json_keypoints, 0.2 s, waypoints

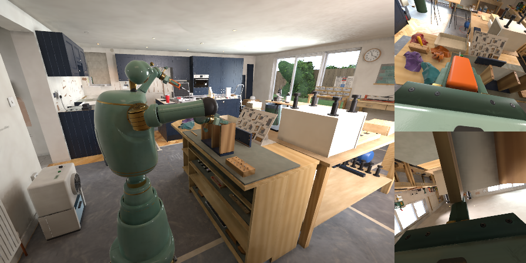R 627 -98 1117, 96 -4 -28, 4 100 -1, 0. L 462 491 1360, 87 0 -49, -2 -100 -2, 42. Base. Camera -32 -1019 1431, 40 86 -32, 90 -43 -1
{"right": {"points": [512.0, -93.7, 1150.9, 626.7, -108.4, 1117.3, 627.5, -88.5, 1117.2]}, "left": {"points": [357.5, 491.6, 1418.4, 461.7, 460.3, 1359.2, 462.8, 522.1, 1360.7]}, "base": [0.0, 0.0, 0.000]}

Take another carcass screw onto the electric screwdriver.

{"right": {"points": [515.5, -94.9, 1134.5, 627.7, -109.5, 1093.1, 628.5, -89.5, 1093.0]}, "left": {"points": [361.6, 490.9, 1418.1, 465.8, 464.6, 1358.8, 466.7, 516.4, 1360.1]}, "base": [0.0, 0.1, 0.000]}
